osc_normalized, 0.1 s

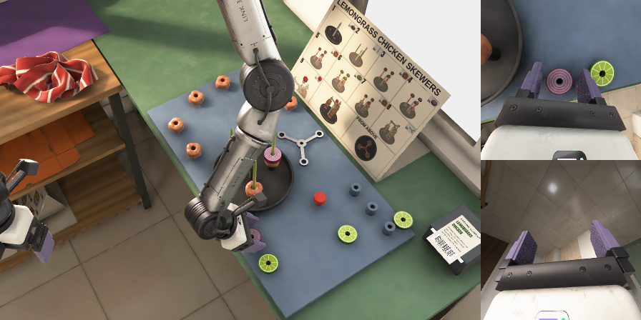R 598 20 396, 0 0 -100, 0 100 0, 94. L 355 395 36, -22 60 -77, 94 34 0, 59. Base. Camera 917 436 1219, -54 -7 -84, -13 99 0

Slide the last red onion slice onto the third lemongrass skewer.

[0.000, 0.000, 0.000, 0.000, 0.000, 0.000, -1.00, 0.000, 0.000, 0.000, 0.000, 0.000, 0.000, 0.16, 0.000, 0.000, 0.000]
